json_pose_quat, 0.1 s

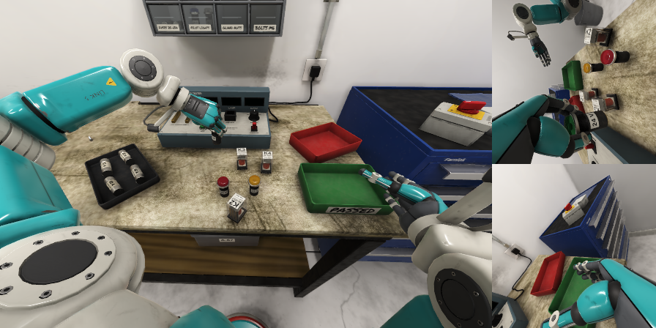R 358 -8 1046, 56 82 -14, 73 -56 -39, 63, tips 10 -8 81, 14 69 82, 3 70 83, -8 70 80, -19 69 68. L 327 301 1021, 56 8 -82, -14 99 0, 15, tips 9 -17 82, 16 -43 83, 5 -41 83, -6 -28 37, -14 -27 33. Camera 108 52 1226, 58 44 -69, 60 -80 0
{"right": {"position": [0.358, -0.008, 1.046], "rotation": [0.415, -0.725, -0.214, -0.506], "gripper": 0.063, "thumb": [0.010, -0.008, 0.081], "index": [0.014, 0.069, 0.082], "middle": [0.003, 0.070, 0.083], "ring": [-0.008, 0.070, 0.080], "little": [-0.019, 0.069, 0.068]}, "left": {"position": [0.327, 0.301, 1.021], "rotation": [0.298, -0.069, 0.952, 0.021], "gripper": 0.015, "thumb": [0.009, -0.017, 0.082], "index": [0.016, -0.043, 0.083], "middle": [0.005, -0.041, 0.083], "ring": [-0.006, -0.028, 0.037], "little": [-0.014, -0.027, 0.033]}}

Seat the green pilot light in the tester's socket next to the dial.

{"right": {"position": [0.358, -0.007, 1.046]}, "left": {"position": [0.375, 0.330, 1.027], "rotation": [0.296, -0.190, 0.934, 0.061], "gripper": 0.000, "thumb": [0.011, -0.032, 0.078], "index": [0.014, -0.034, 0.080], "middle": [0.004, -0.036, 0.081], "little": [-0.014, -0.028, 0.033]}}
